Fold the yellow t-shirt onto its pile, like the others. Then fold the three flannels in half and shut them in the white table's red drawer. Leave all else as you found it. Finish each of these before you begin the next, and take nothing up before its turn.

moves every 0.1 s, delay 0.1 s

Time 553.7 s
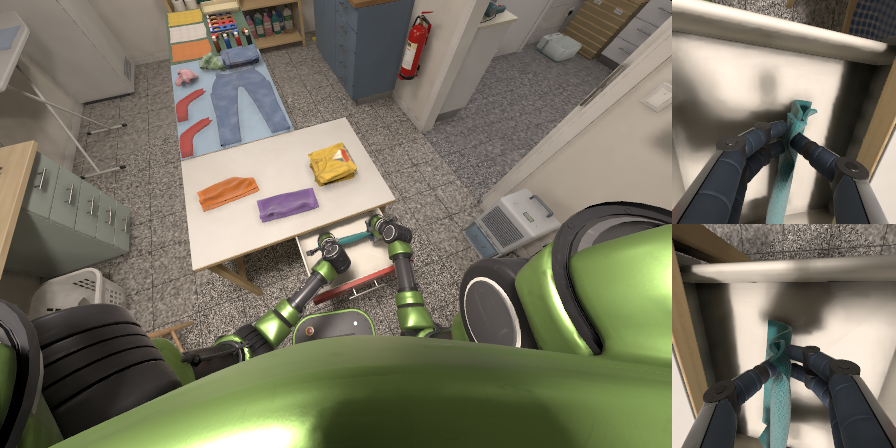C563 R537724351491598518546521414002t500490644i512509646m488510647e552655240 L490723332494598520462479590000t500513645i512496647m488496647e446656239 E491563

hold
hold
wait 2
R499499504 L498500503
R497499508 L496500508
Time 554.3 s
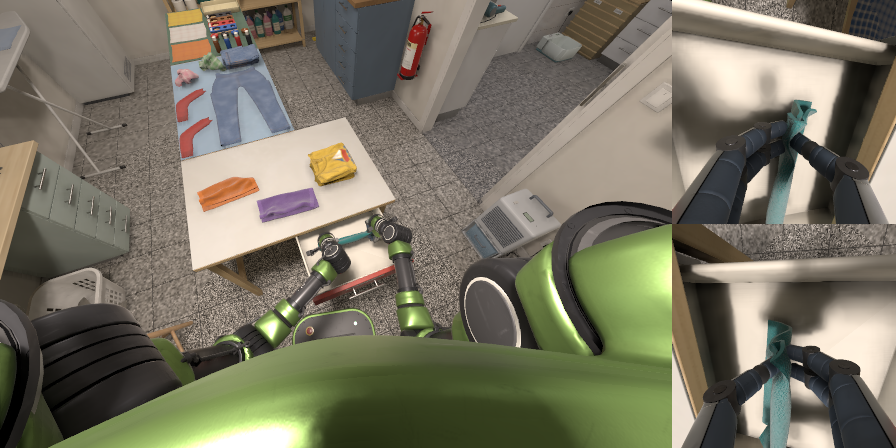C563 R537724351491598518546521414002t500490644i512509646m488510647e552655240 L490723332494598520462479590000t500513645i512496647m488496647e446656239 E491563

R496500512500501500500 L495501512
R495501513 L494501513
R495501513 L494502513
R496502512 L495502511
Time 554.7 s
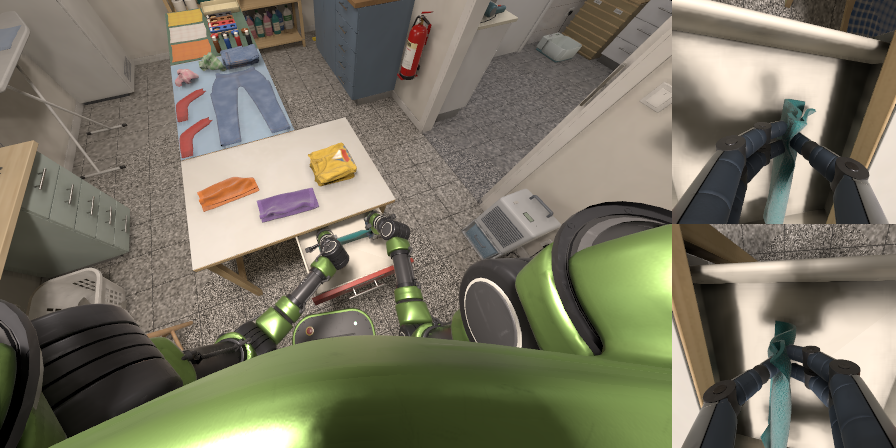C563 R536724354491598518546520413002t500490644i512509646m488510647e553656244 L488724336494598520462479590000t500513645i512496647m488496647e447656241 E491563

R497503508501500501500 L496504507
R498505505 L497506504
R499509501502500501500 L499510501501500501500
R501513498 L500513498
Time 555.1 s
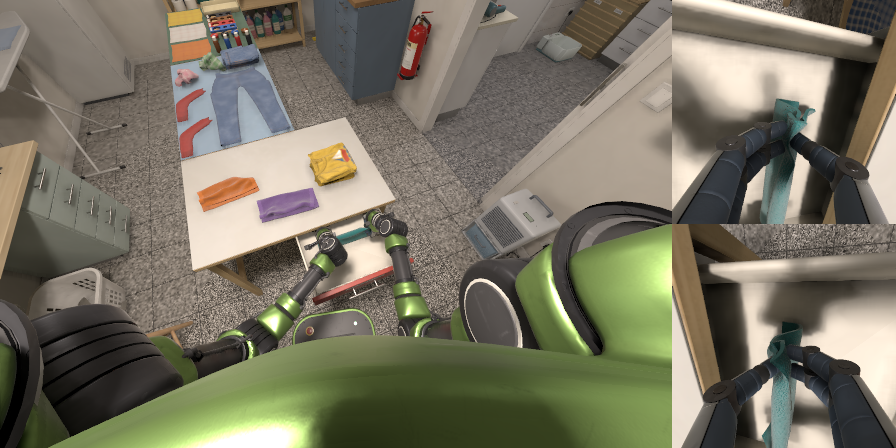C563 R535725357490598519545521413002t500490644i512509646m488510647e552656247 L487726338494598520462479590000t500513645i512496647m488496647e448656243 E491563

R502515495503501501500 L501515495502500501500
R502514493 L502514493502500501500
R503513491503501501500 L502513491503500501500
R504512489503501501500 L503512489503500501500
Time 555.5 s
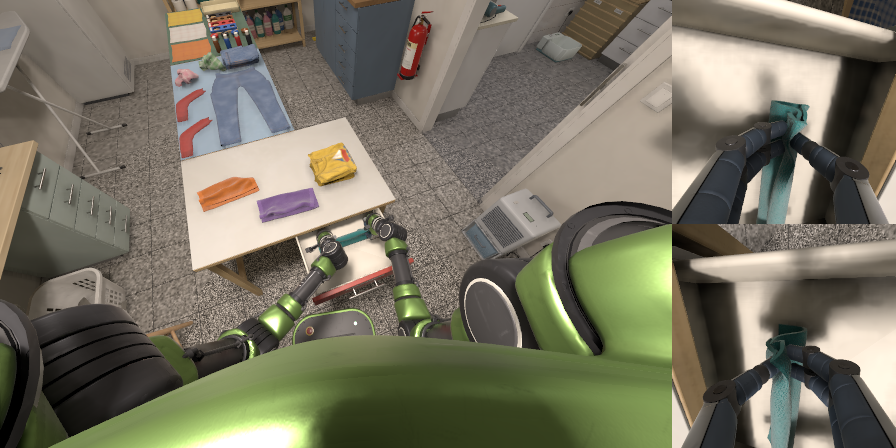C563 R535730356490597521545524414002t500490644i512509646m488510647e552656246 L488730337493597522462477590000t500513645i512496647m488496647e448656243 E491563

R504511488503501501500 L503512487503500501500
R504511487503501501500 L504511487503500501500
R504510488503501501500 L504511487503500501500
R504510488 L503510488
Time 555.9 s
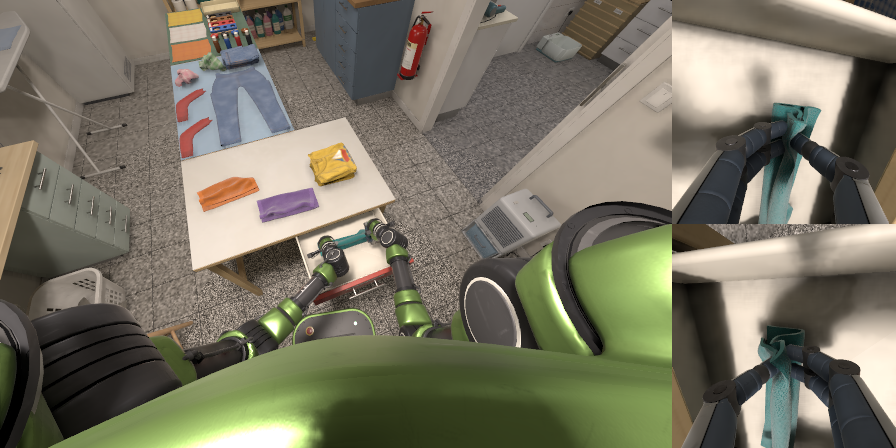C563 R536734353489596524543527414002t500490644i512509646m488510646e552656243 L489734334492596525463474589000t500513645i512496647m488496647e448656242 E491563

R504509489502501501500 L503509489502500501500
R503509489502501501500 L503509489502500501500
R503508491502501501500 L503508490502500501500
R503507491502501501500 L502507490
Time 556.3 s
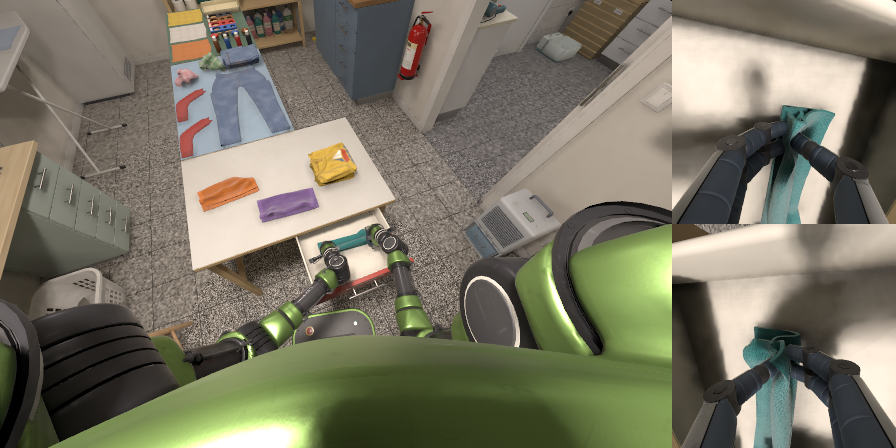C563 R537737349488596526542529414002t500490644i512509646m488510646e552655240 L490737331491596527463471588000t500513645i512496647m488496647e448656241 E491563

R503506492 L502506491
R502505493501501501500 L501506492501500500500
R502503495
hold
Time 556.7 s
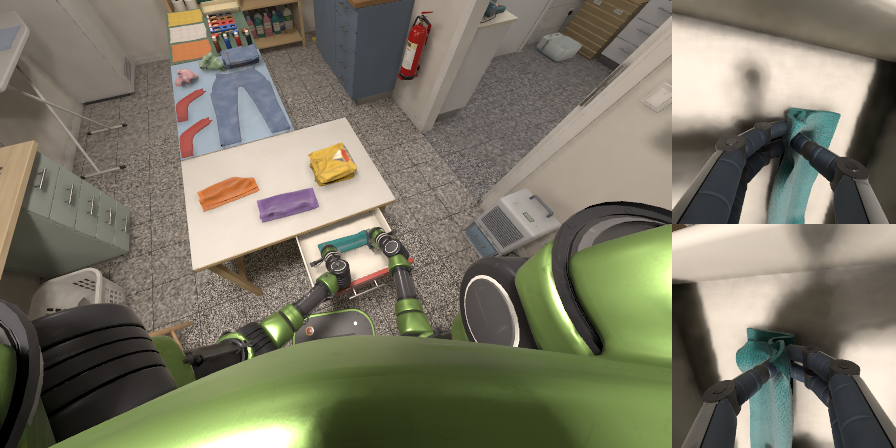C563 R538739347487595528541531414002t500490644i512509646m488510646e552655238 L491739329491595529463470588000t500513645i512496647m488496647e448656241 E491563

R500501499501500500500
R500500499
hold
hold
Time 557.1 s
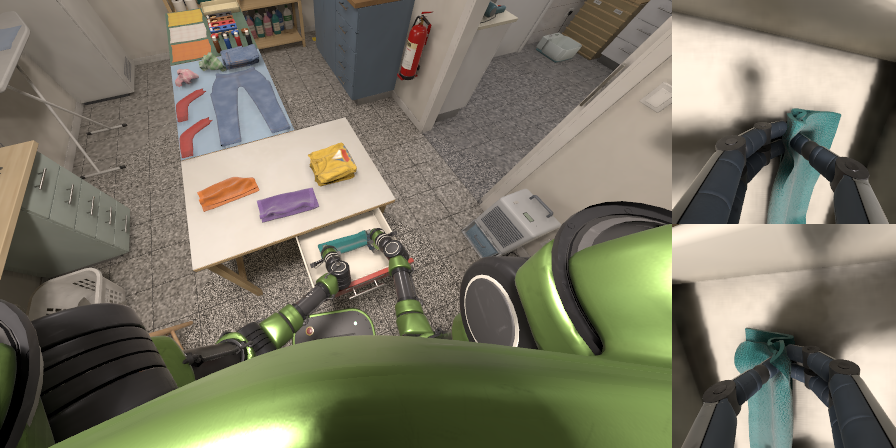C563 R538739347487595528541531414002t500490644i512509646m488510646e552655238 L491739328491595529463470588000t500513645i512496647m488496647e447656241 E491563

Rt500524486 L500500499t500474486i500521488m500521488
R500499499499500499500t500517491i500488494m500486493 L500500498t500481490i500513492m500513492
R501499498t500501498i500501498m500499498 L501500497t500496498i500497498m500496498
R501499497499500499500t500490501i500510501m500509500 L501500497499500500500t500507501i500486500m500485500
R501500496498500499500t500488501i500511501m500510500 L501500496t500509501i500485500m500484500
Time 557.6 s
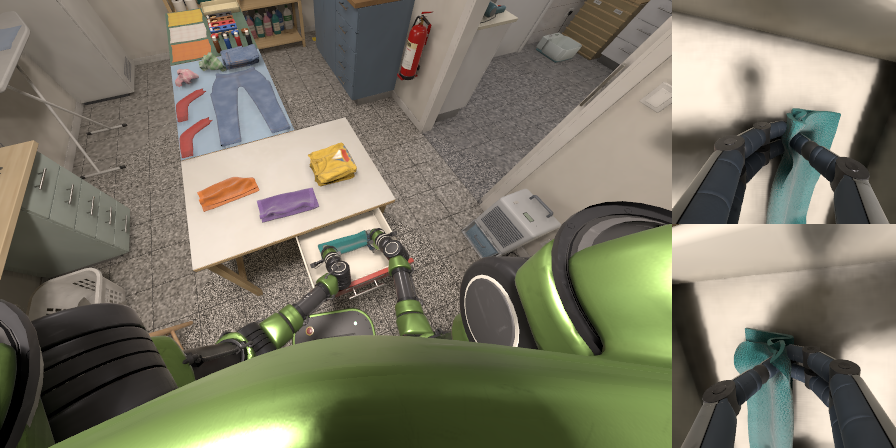C563 R538739347487595528541531414003t500490644i512510646m488511646e552655238 L491739328491595529463470588001t500513644i512494646m488495646e447656241 E491563

R501500496t500488501i500510501m500509500 L501499496498500500500t500511502i500486500m500485500
R501499496497500499500t500492501i500505500m500505500 L502499496498500499500t500506501i500493500m500493500
R501498495497500499500t500498500i500501500m500501500 L502498495497500499500t500501500i500498500m500498500
R501497494495500498500i500499500 L502497495495500498500
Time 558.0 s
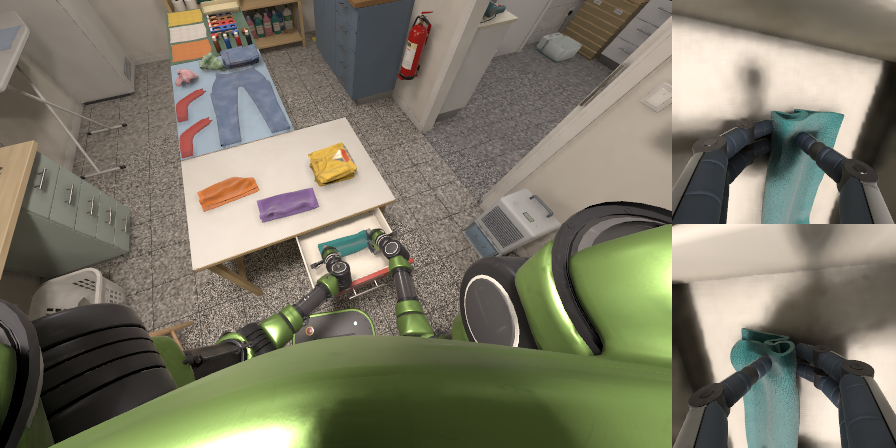C563 R539739346488596526541528414026t500477645i512521647m488521646e552655237 L492740327491596527463471588026t500522646i512479646m488478646e447656240 E491563

R501496493494500498500t500506498i500495499m500496499 L502496494494500498500t500495498i500503499m500503499
R502495493494499497500t500510497i500492498m500493498 L502495493494500497500t500492498i500505499m500506499
R502494492494499497500t500512496i500491497m500491497 L502494492494500497500t500491497i500506498m500507498
R503493491493499497500t500508498m500494499 L503493490493500497500i500505499m500505499
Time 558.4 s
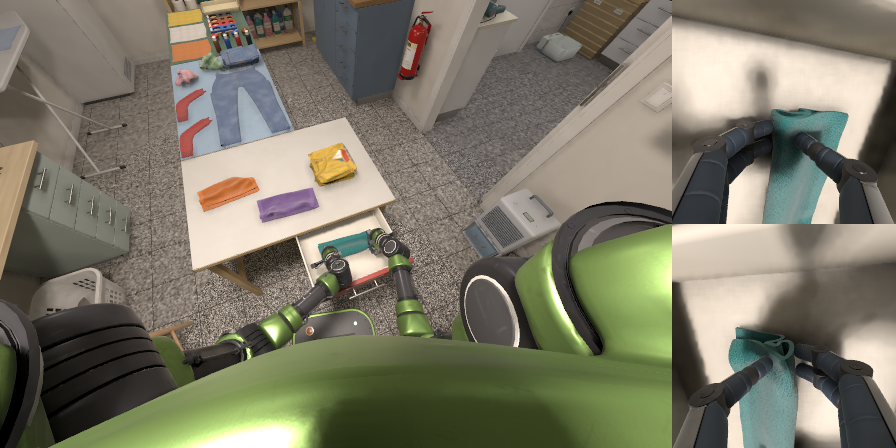C563 R540739344490597520542522412019t500481644i512517646m488518646e552655237 L492739325493597522463477590020t500518644i512481646m488481646e447656240 E491563

R503492490493499497500t500503500i500498500m500498500 L503492490493500497500t500506502i500497501m500497501
R503490491493499497500t500499501i500500501 L503490491493500497500
R502489492494499498500t500498501i500501501m500501501 L502489493494500498500
R501486496496499498500t500497501i500501501m500501501 L501486495t500503501i500498501
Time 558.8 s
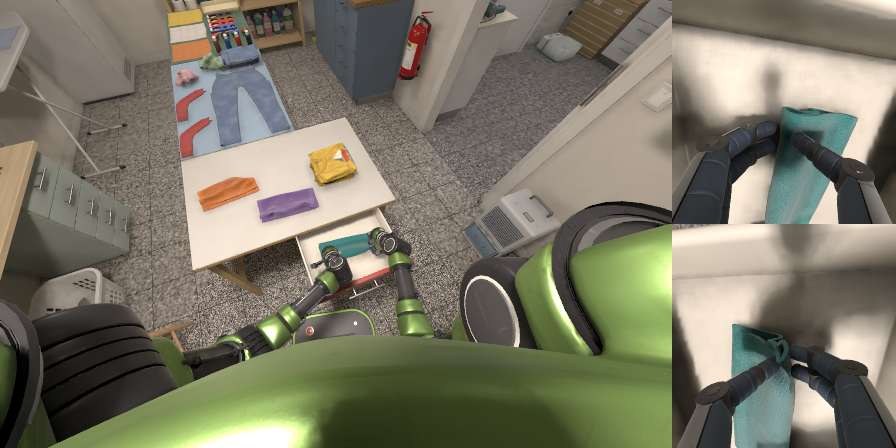C563 R541736341493599513544514411009t500487643i512513645m488513645e552655237 L493736322496599514462485591019t500518645i512482646m488482646e446656239 E491563

R500484498t500497502m500502501 L500484498
R500481500i500501501 L499481501
R499479502 L498479502
R498478503500499500500 L498478504
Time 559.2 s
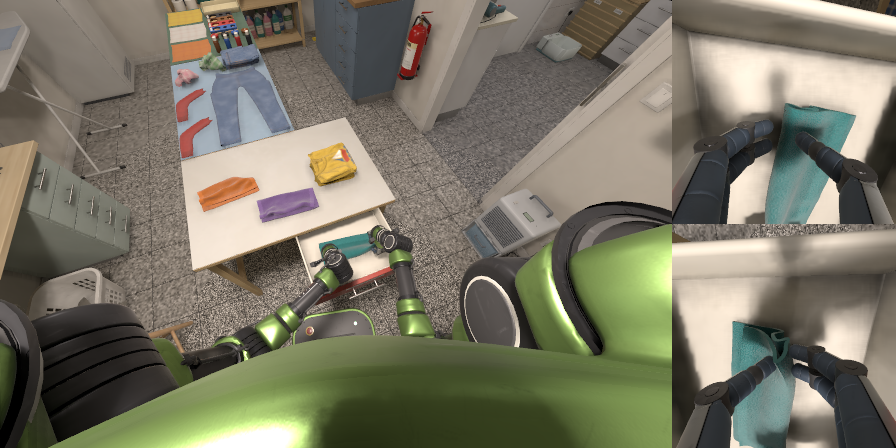C563 R541732340495599509545511411014t500484645i512514646m488515646e552655236 L494732321497599511462489592024t500521646i512480647m488480646e445656238 E491563

R498478504t500496501i500505501m500505501 L498478504
R498479505 L498479505
R498481505t500496500i500505500 L498481504
R498486503 L499486503
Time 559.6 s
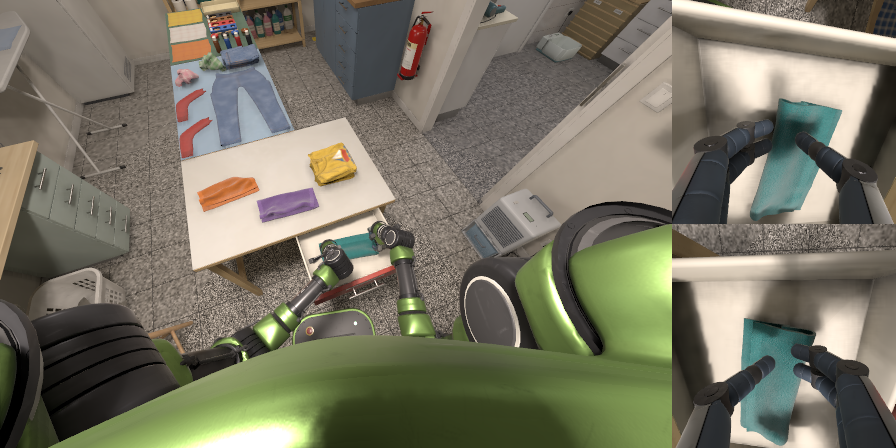C563 R540725341495599509546511412020t500481646i512517647m488518646e552655236 L493725323497599511462489592024t500521646i512480647m488480646e444656238 E491563

R499492501
hold
hold
hold
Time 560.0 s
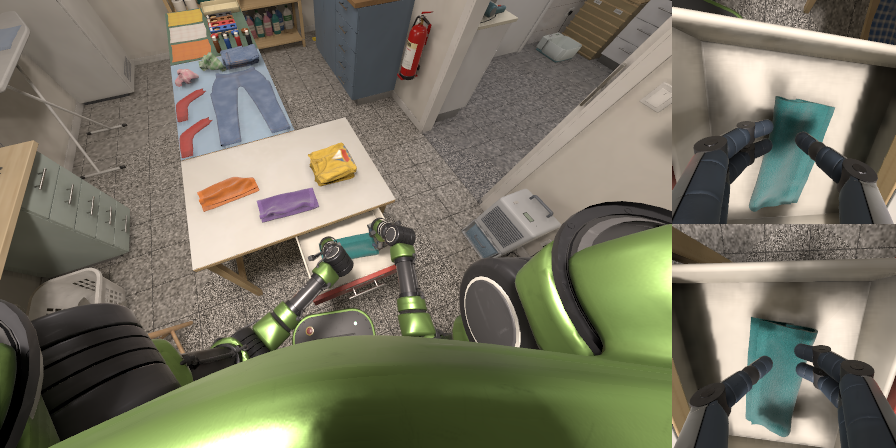C563 R540722342495599509546511412024t500479645i512520646m488520647e552655236 L493722324497599511462489592024t500521646i512480647m488480646e444656238 E491563

hold
hold
hold
L500500499
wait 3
R497491501500499500500t500495500i500505500m500505500 L498491502t500505500i500495500m500495500
R495483504501498500500 L495483504
R493476506 L492475507
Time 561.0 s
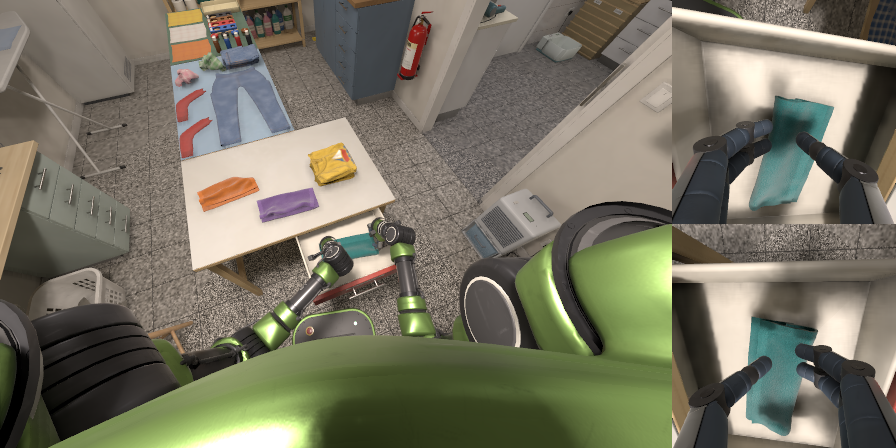C563 R540721343495599509546511412028t500477645i512522646m488522647e552655237 L493721324497599511462489592027t500523646i512478647m488478646e444656238 E491563

R491472508501498500500 L490471508501500500500
R489469509501498500500 L488468509m500499500
R487467511502497500500 L486466511
R485466512502497500500 L484466513502500500500
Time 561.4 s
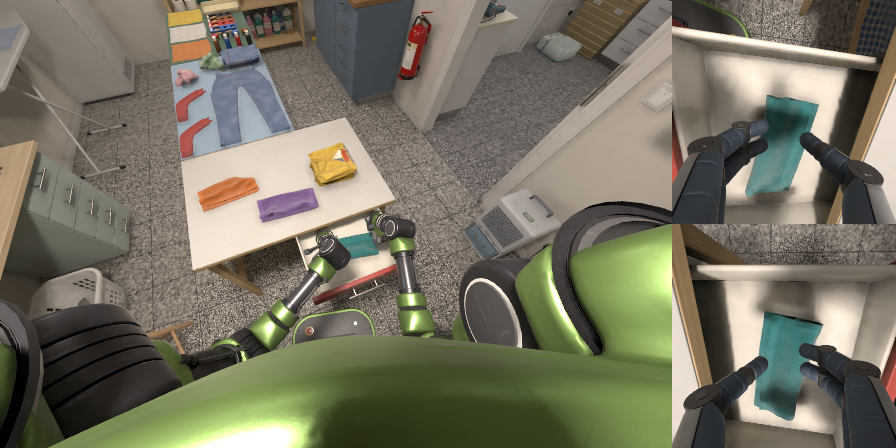C563 R537712346495599510548512413034t500474645i512525647m488525647e553655238 L490712327497599511462488592033t500526646i512475647m488475646e444656237 E491563

R483467513501497501500 L482466514
R481469515501497501500 L479469516
R478471517501496500500 L476472518501499500500
R474474518501496500500 L473475521
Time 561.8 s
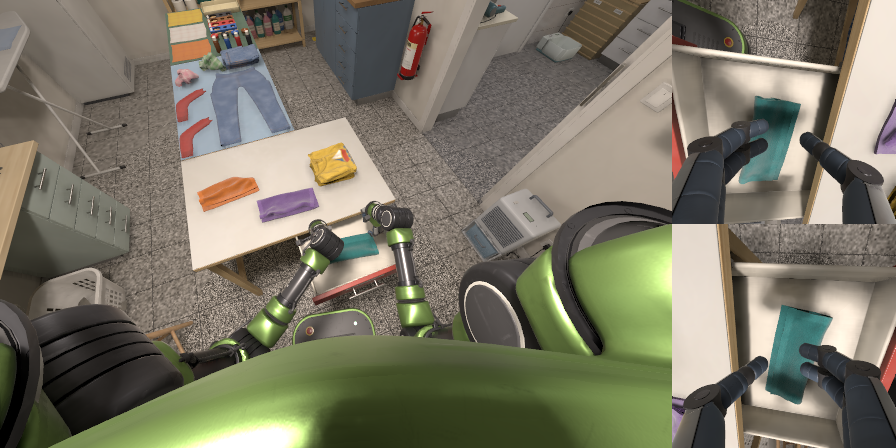C563 R531702350494599512551513415034t500474645i512525647m488525647e553656243 L484701332497599513462487592034t500526646i512475647m488475646e444656237 E491563

R471475521501496499500 L470476524500498500500
R467477523500496499500 L466477526499498500500
R464478525499495499500 L462478529499497500500
R460479526499495499500 L459480530
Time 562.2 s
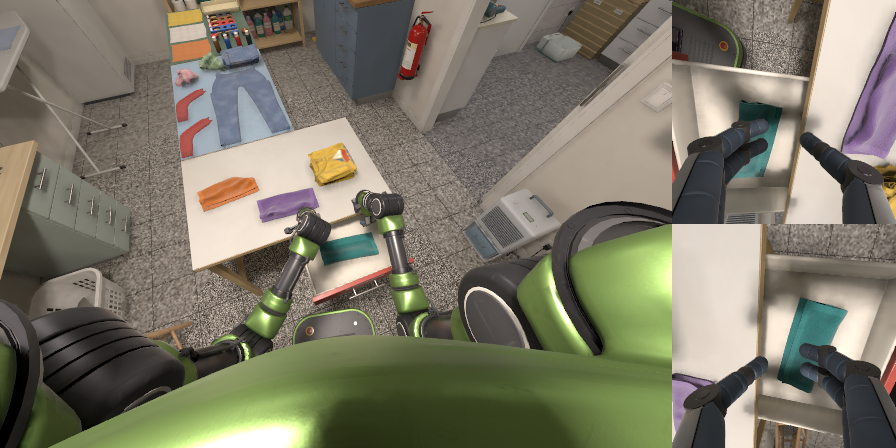C563 R522694357494599512555513418034t500474645i512525647m488525647e553656251 L474694340497599512460488591034t500526646i512475647m488475646e445656240 E491563

R457480527499495499500 L457481532499498500500
R455482528500496498500 L455483533499498500500
R454484529500496498500 L454485534499497500500
R454487530500496499500 L454489533
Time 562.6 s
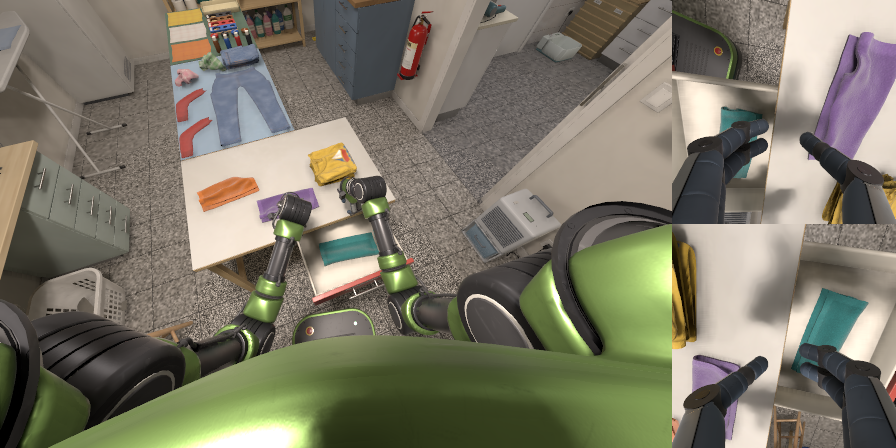C564 R509688366496599510559511420034t500474645i512525647m488525647e549656264 L461688350498599510458489590034t500526646i512475647m488475646e446656246 E491563

R455490529500495499500 L455491532500498500500
R457493528499496499500 L457495531499498500500
R459495527498496499500 L460496530498498500500
R462497527497496499500 L462498529497498500500
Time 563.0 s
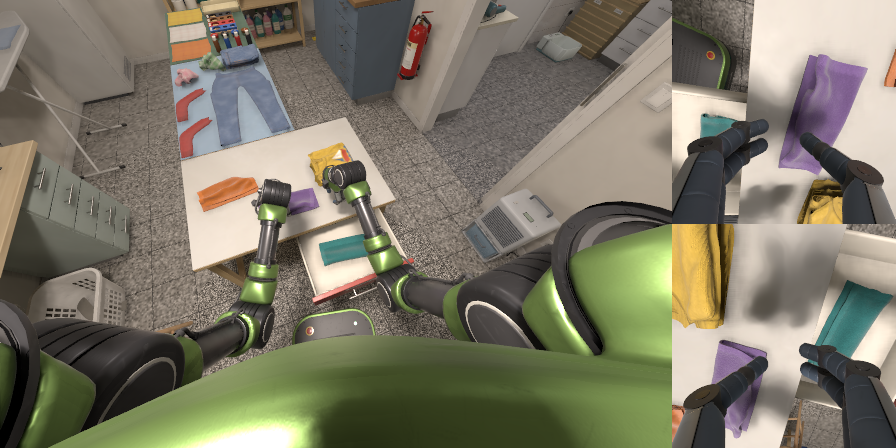C564 R495686375497600509563509423034t500474645i512525647m488525647e542652278 L447686360498600509455491589034t500526646i512475647m488475646e446654255 E491563

R463498526497496499500 L464499528497498499500
R465499525497496499500 L465500527497499499500
R466499524497497499500 L467500525497499499500
R469500522497497499500 L469500523497499499500
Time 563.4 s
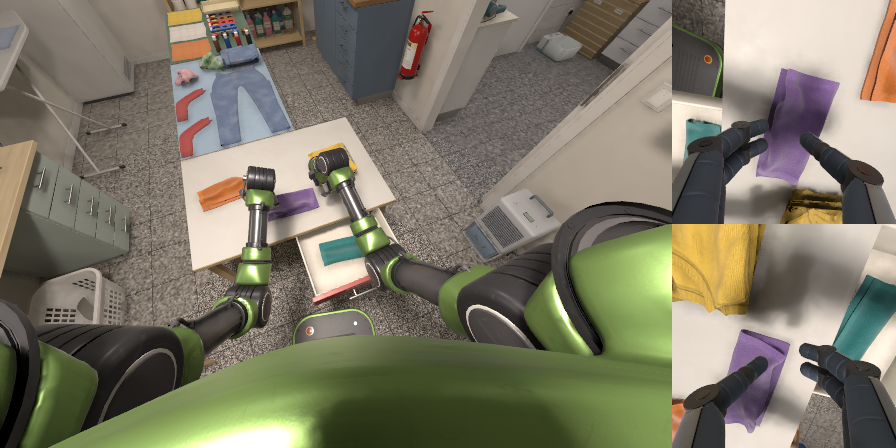C564 R483686384498600505567505426034t500474645i512525647m488525647e534647290 L435686370499600505454495589034t500526646i512475647m488475646e444651265 E491563

R471500521498497499500 L471500522497499499500
R474501519498497499500 L473501521498499499500
R476500518498498499500 L475501519498499499500
R478501516498498499500 L478501517
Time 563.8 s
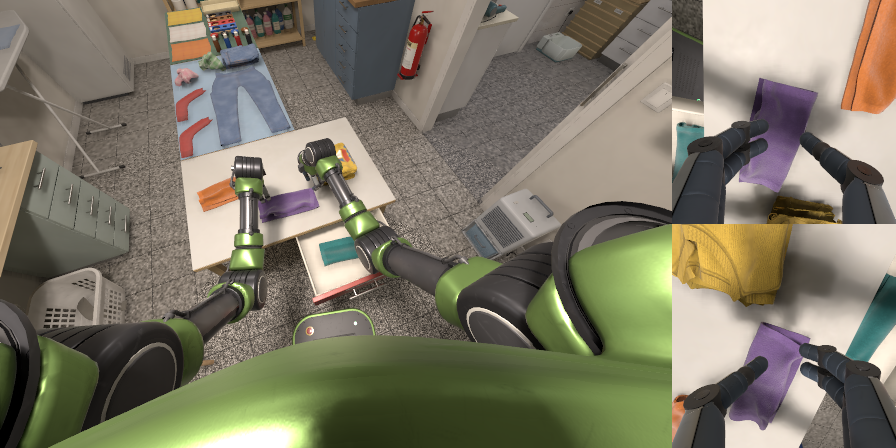C564 R474686391499600502569502428034t500474645i512525647m488525647e528640299 L426687377500600502453498588034t500526646i512475647m488475646e441648274 E491563

R481500514 L481501514498499500500
R487500509499499500500 L487500509
hold
hold
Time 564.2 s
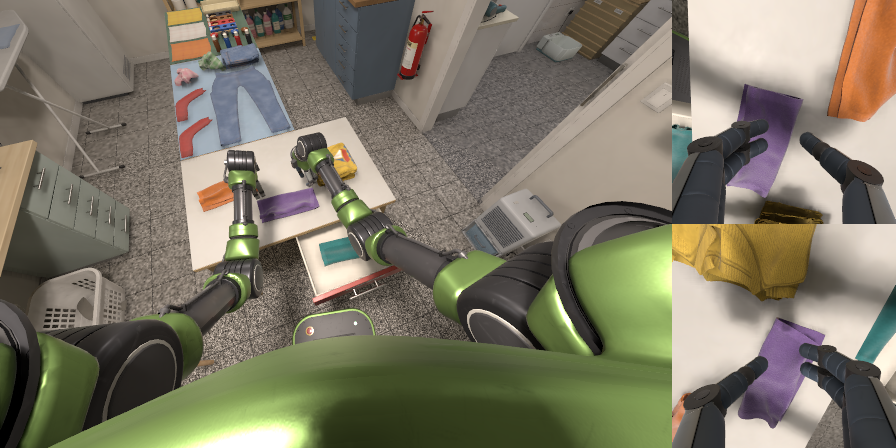C564 R468687395500600500570500429034t500474645i512525647m488525647e523633306 L420687381500600500452501588034t500526646i512475647m488475646e439645280 E491563

hold
hold
hold
hold
hold
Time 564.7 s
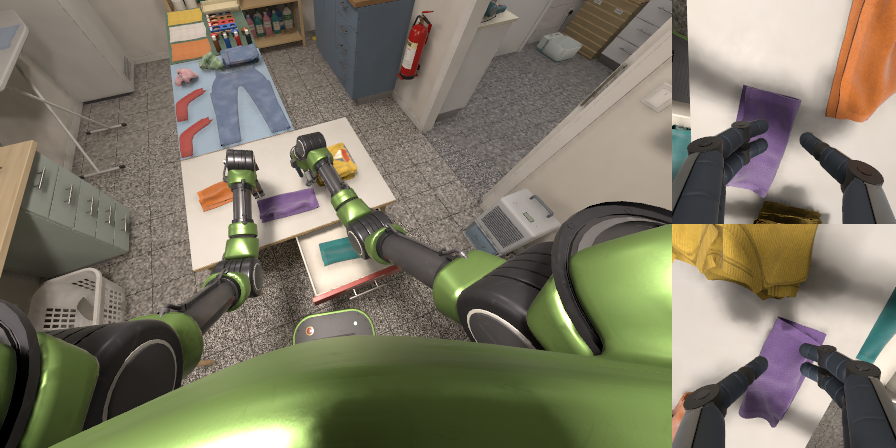C564 R468686395500600500570500429034t500474645i512525647m488525647e522633307 L420687381500600500452500588034t500526646i512475647m488475646e438644281 E491563

hold
R502499500
hold
hold
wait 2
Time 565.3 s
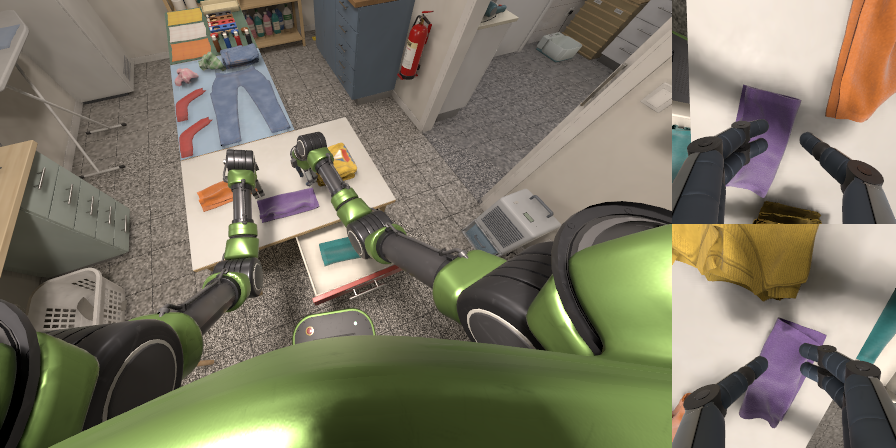C564 R468686395500600500570500429034t500474645i512525647m488525647e522633307 L420687381500600500452500588034t500526646i512475647m488475646e438644281 E491563

R501502499 L500502499
R501508498e499507502 L500508499e499508502
R501517498e499516502 L501517499e499517502
R501525498e499524502 L501525499e500524502
R501527499e499526502 L501527500e500527502
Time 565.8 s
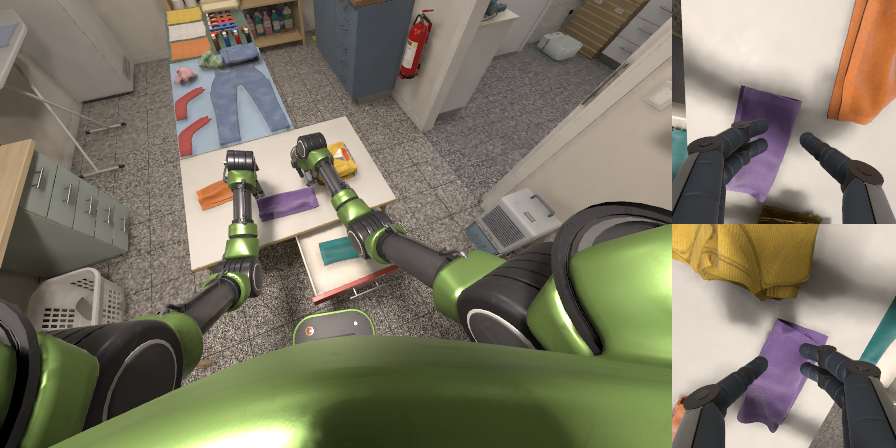C564 R468687395500600500570500429034t500474645i512525647m488525647e522632307 L420688381500600500452500588034t500526646i512475647m488475646e438643281 E491563

R501524500e499525502 L501524500e499526502
R501516499e499517502 L500516499e499518502
L501507499
hold
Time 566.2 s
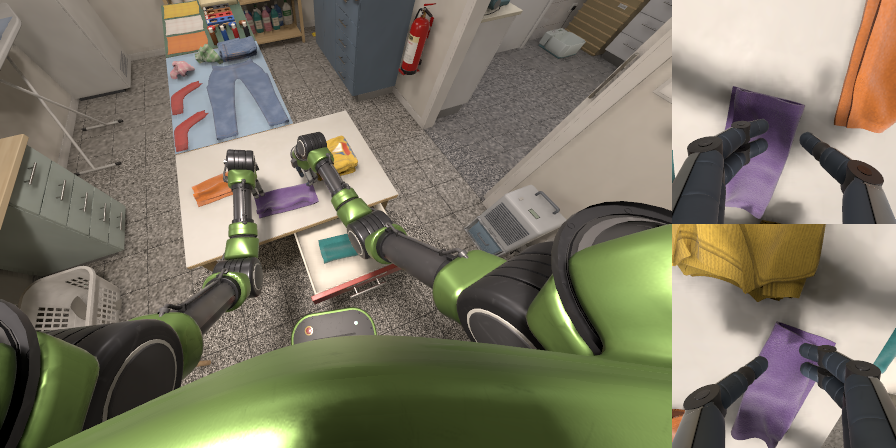C564 R468687395500600500570500429034t500474645i512525647m488525647e523632307 L420687381500600500452500588034t500526646i512475647m488475646e438644281 E491563

hold
R500500499
hold
hold
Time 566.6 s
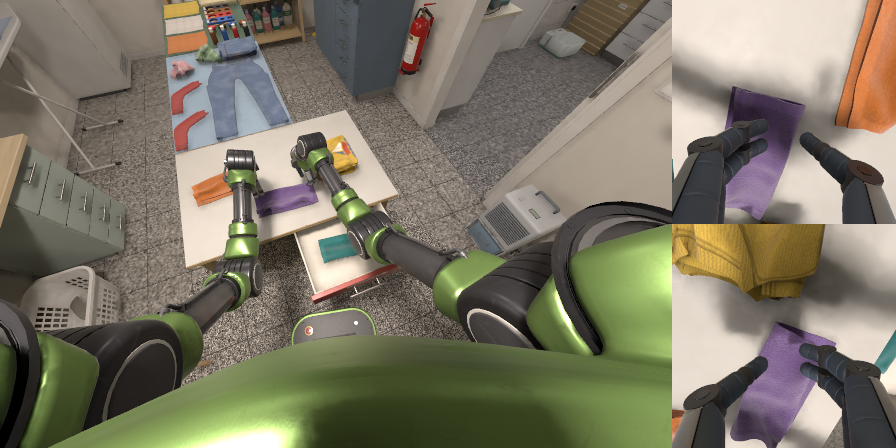C564 R468687395500600500570500429034t500474645i512525647m488525647e522633307 L420687382500600500452500588034t500526646i512475647m488475646e438644281 E491563

R500500501499500499500t500501500i500499500m500499500 L499500500499500499500t500499500i500501500m500501500
R500500503498500498500t500503499i500498499m500498499 L499500502498501498500
R499501507496501498500t500500501i500500501m500499500 L498500503497501498500
R498502509495502497500t500500501i500499500 L498501505496502497500
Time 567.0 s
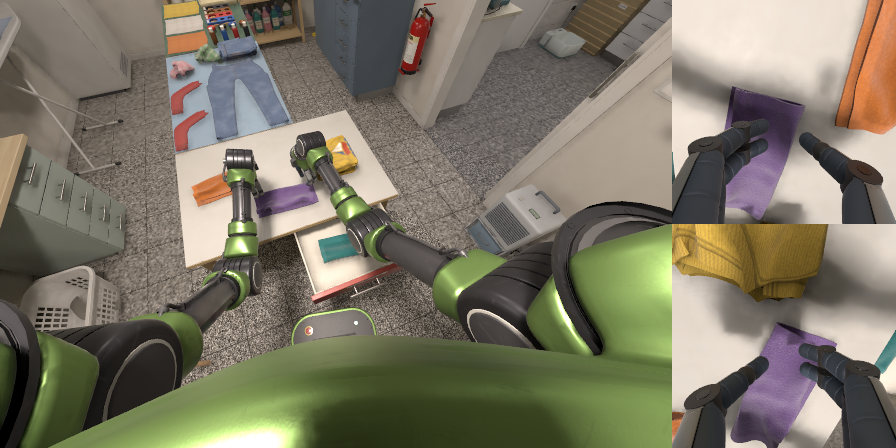C564 R468687396501600499570498429031t500475645i512524646m488524646e522632308 L419687382501600498452502588032t500525646i512476647m488476646e438644282 E491563

R497502510495502497500t500499500 L498501506495502497500
R497502509495502496500 L498501506494502497500
R497501508496501497500 L498500505495502498500
R498500507496501497500 L498500504496502498500
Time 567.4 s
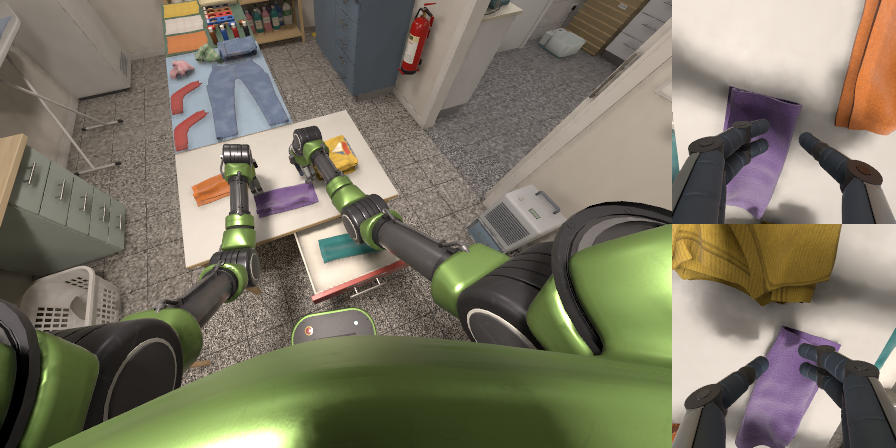C564 R467688399505600493568491428032t500475645i512524646m488524647e519625314 L419688384505600493454509589032t500525646i512476647m488476646e437641286 E491563

L499500502497501499500
hold
hold
hold
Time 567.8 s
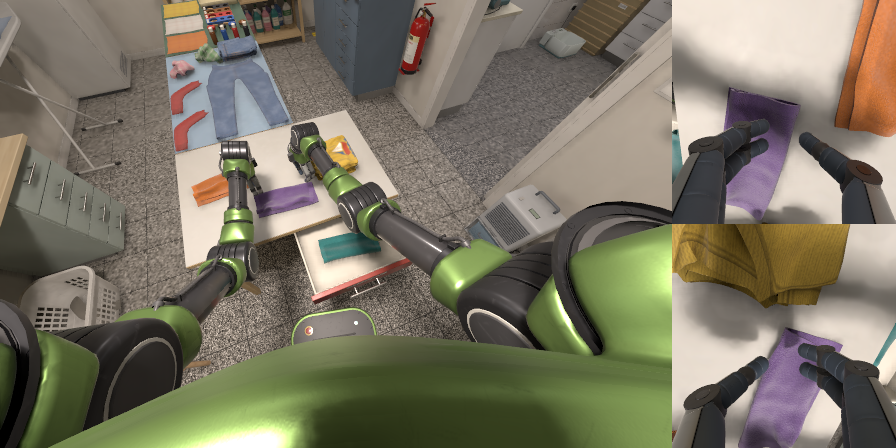C564 R466688401507599490568488428032t500475645i512524646m488524647e516618318 L418688385506599489456512589032t500525646i512476647m488476646e436639289 E491563

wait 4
R501499498 L501498499
hold
hold
L501499499
hold
hold
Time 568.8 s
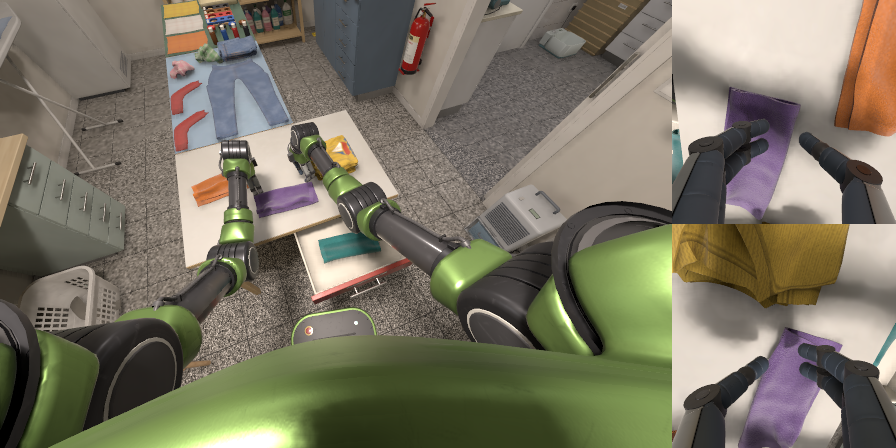C564 R466688401507599490568488428032t500475645i512524646m488524647e516619318 L418688385506599489456512589032t500525646i512476647m488476646e436639289 E491563

R501501498 L501501499
R501508498e499506502 L501508499e499507502
R501517498e499514502 L501517499e499516502
R501524499e499521503 L501525499e499523502
R501525499e499524503 L500525500e499526502
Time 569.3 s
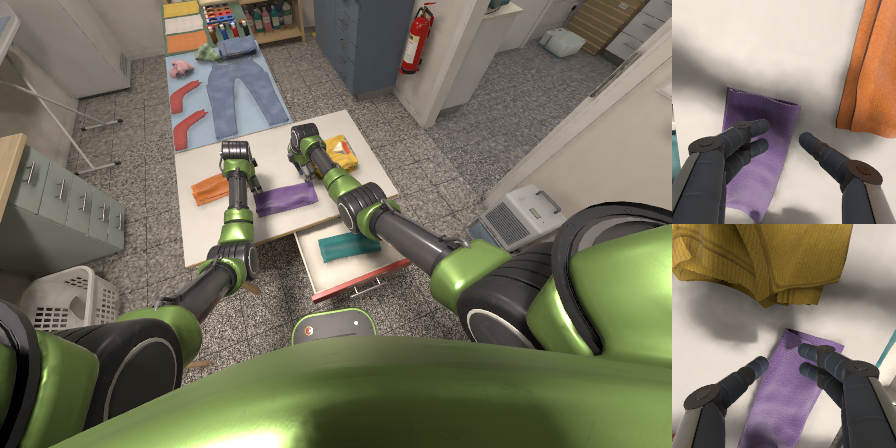C564 R466689401507599490568488428032t500475645i512524646m488524647e516619318 L418689385506599489456512589032t500525646i512476647m488476646e436639290 E491563

R501520499e499521502 L500520500e499522503
hold
L501504499
hold
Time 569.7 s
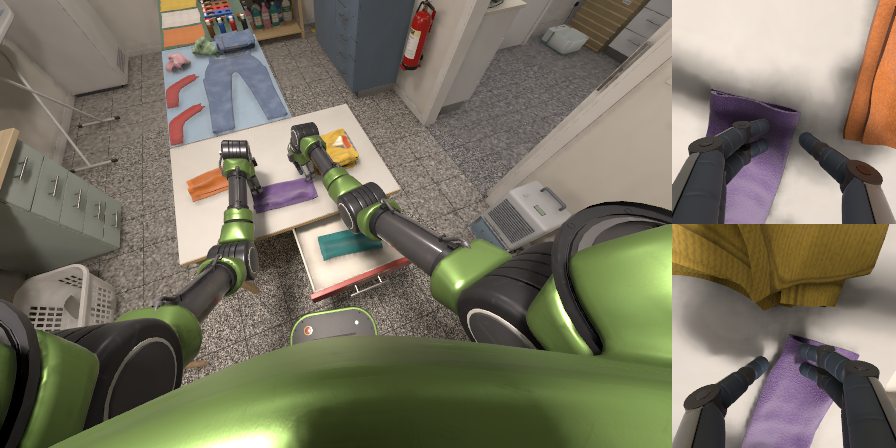C564 R466688401507599490568488428032t500475645i512524646m488524647e516619318 L418688385506599489456512589032t500525646i512476647m488476646e436639289 E491563

hold
hold
hold
hold
R501499499
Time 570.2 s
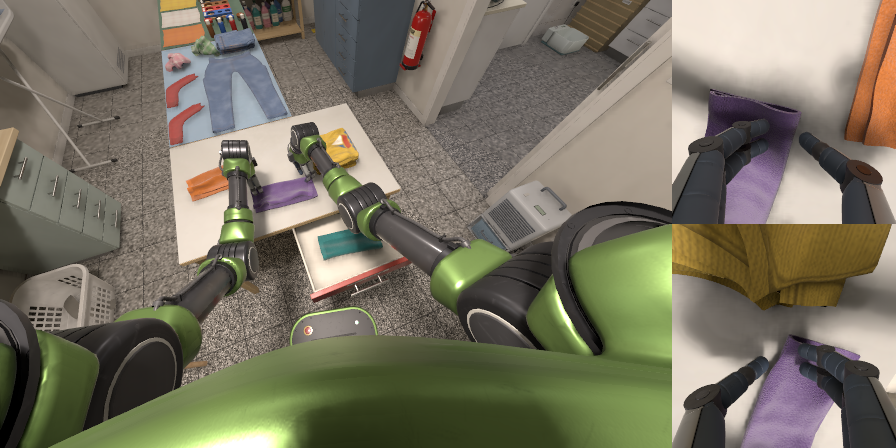C564 R466688401507599490568488428032t500475645i512524646m488524647e516619318 L418688385506599489456512589032t500525646i512476647m488476646e436639290 E491563

R501500499 L501500499
R501501499 L501502498
R501503498 L501503498
R501503498 L501503498
R501503498 L501503499
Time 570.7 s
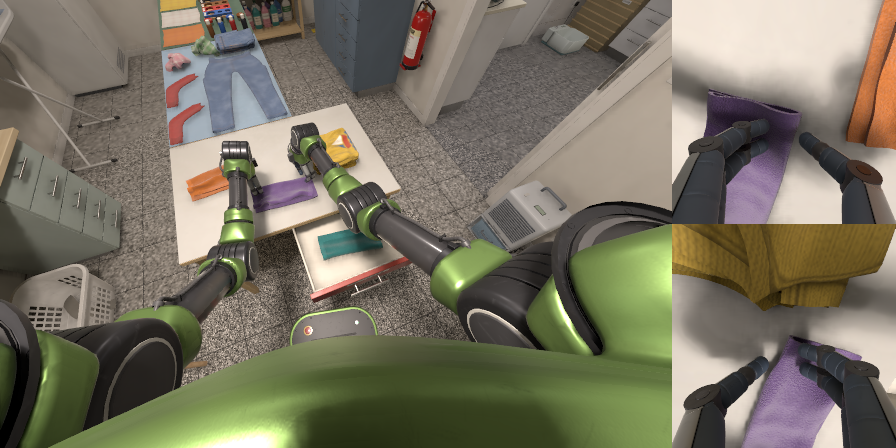C564 R466689401507599490568488427032t500475645i512524646m488524647e516618318 L418689385506599489456512589032t500525646i512476647m488476646e436639289 E491563

R501503498 L501503499
R502503498 L501503499
R502503498 L501503498
R502503498
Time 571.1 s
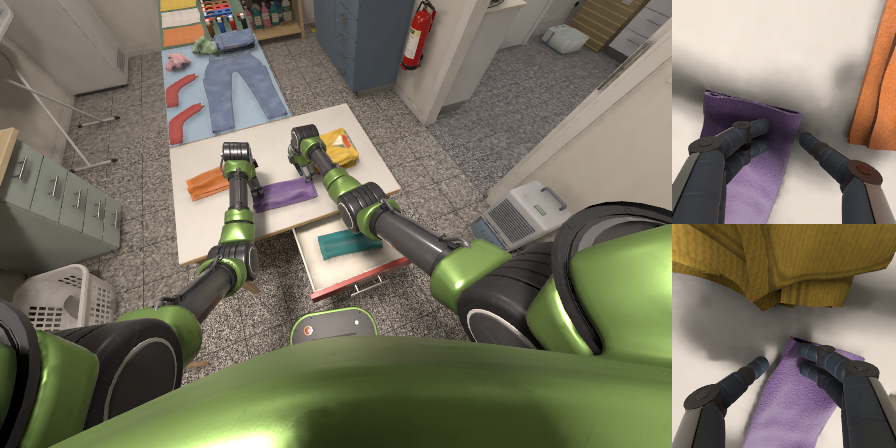C564 R466690401507599490568488428032t500475645i512524646m488524647e516618318 L418690385506599489456512589032t500525646i512476647m488476646e436639289 E491563

R501503498 L501502498
R501503498i500501500 L501503499
R501503498 L501503499
hold
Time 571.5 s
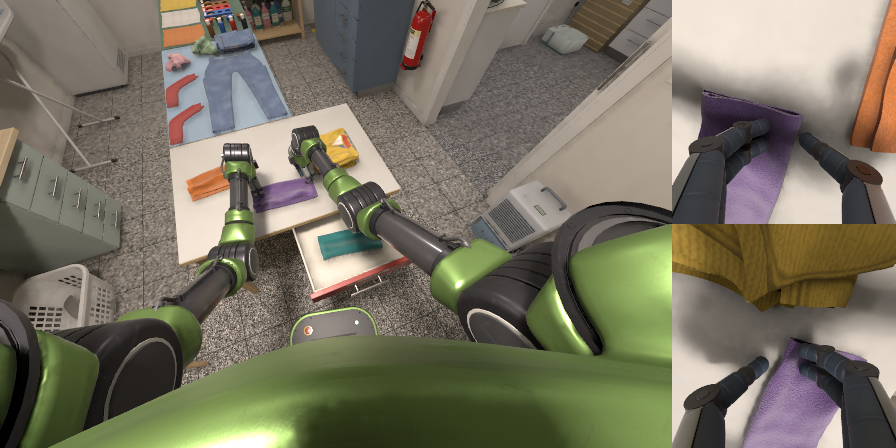C564 R466691401507599490568488427032t500475645i512523646m488524647e516618318 L418691385506599489455512589031t500525646i512476647m488476646e436639289 E491563

Rt500500501
Ri500501501m500501500
Lm500499501
hold
Lt500501500
R502502498 Lm500499500
R502499497
R503497497
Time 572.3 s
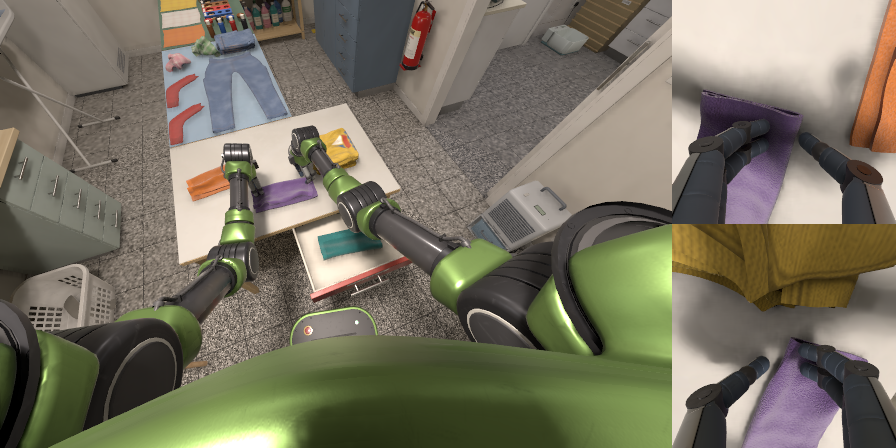C564 R466691401507599490568488427031t500475645i512524647m488524647e516618319 L418691385505599489455512589031t500525645i512476647m488476647e436639290 E491563

R503495496
R503494495
R503496493i500501500
R503498492 Lt500502501
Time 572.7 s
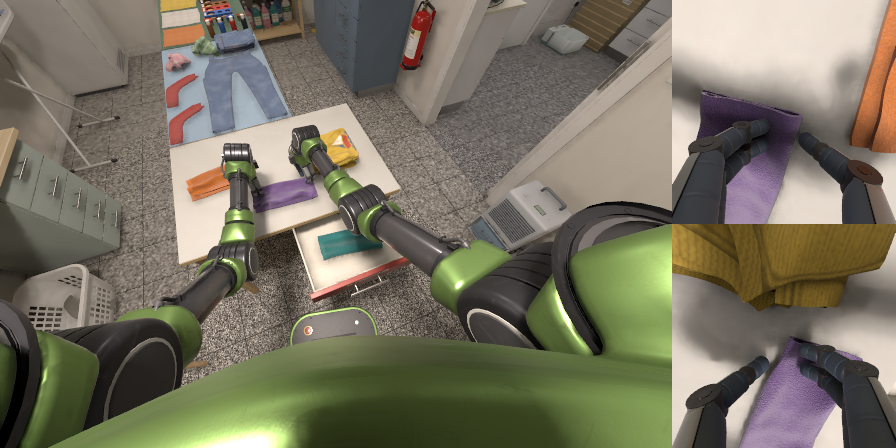C564 R467690400507599490568488427032t500475646i512524647m488524646e517620318 L418691385506599489455512589031t500524645i512476647m488476647e436639289 E491563

R503501493i500500499
R502503495
hold
R501501499
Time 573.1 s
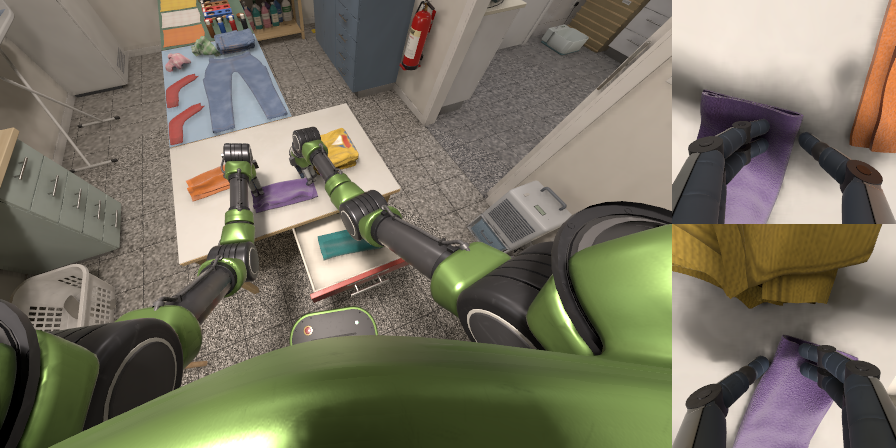C564 R468690398507599490568488427032t500475646i512524646m488524646e517623316 L418691385505599489455512589031t500525645i512476647m488476647e436639289 E491563

hold
Ri500500501
R501500499
Rm500499500
Lt500503501
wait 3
R501501500
Ri500501500
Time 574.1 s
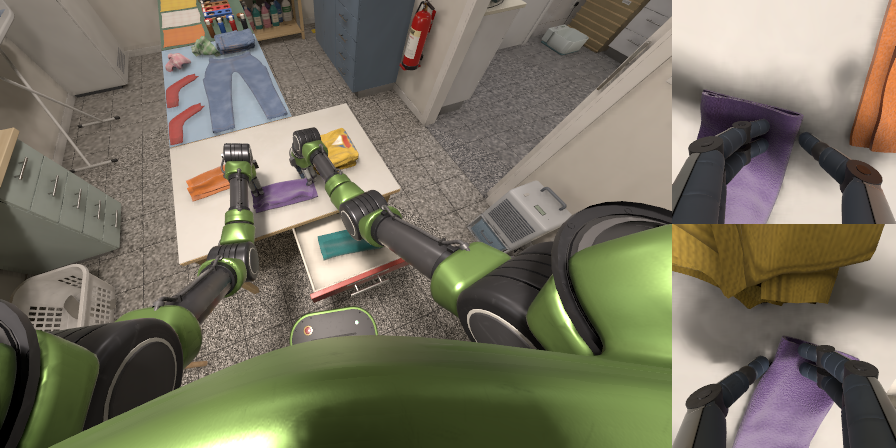C564 R468691398507599490568488428032t500475646i512524647m488524646e517623316 L418691385505599489455512589032t500525646i512476647m488476647e436639289 E491563

R501502499
hold
Rm500500501
Rt500499500
hold
R501503499
Rt500499500 Lm500499501
Rm500500499
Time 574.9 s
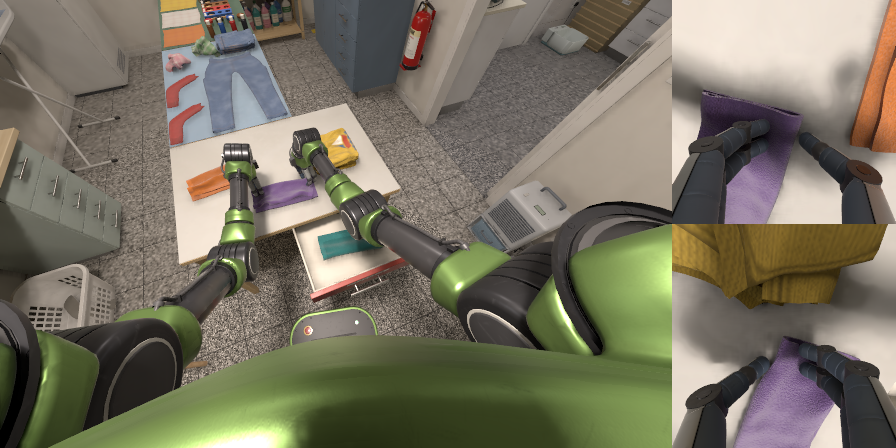C564 R468691399507599490568488427031t500475645i512524647m488524647e517622316 L418691385505599489455512589032t500525646i512476647m488476647e436639290 E491563

Ri500500499m500500499 Li500499500
Rt500498500 Lt500503500
Lm500499500
Ri500499500
Ri500500501 L500502499
R502502498t500504499i500497500m500496499 Lt500497501i500504501m500505500
R502502497t500513496i500490498m500489497 L501502498t500496500i500504500
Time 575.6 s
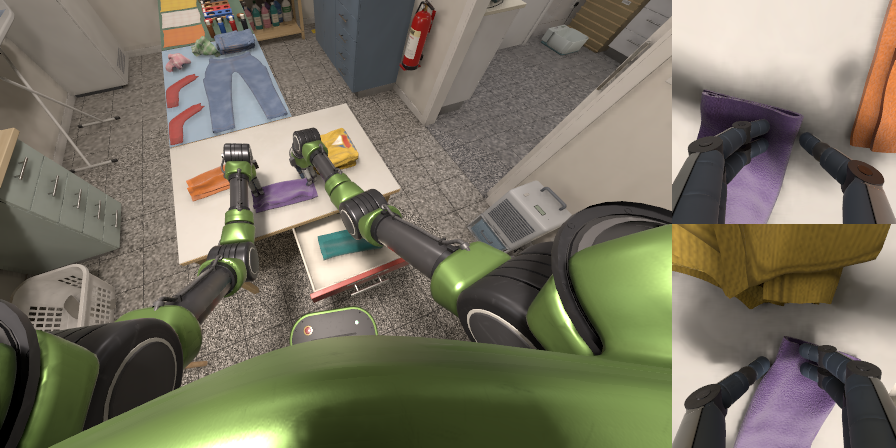C564 R467691399507599490568488427031t500476645i512525646m488524646e517622316 L418691385506599489455512589032t500525645i512476646m488476647e436639290 E491563

R503503496t500523491i500483494m500482494 L502502497t500496500i500505500m500506500
R503502496t500524489i500481493m500480493 L502502495t500495500i500506500m500506500
R503502496t500518492i500484494m500483494 L502502495t500495500m500506500
R503501496t500512495i500488496m500487496 L502502495i500505500m500506500
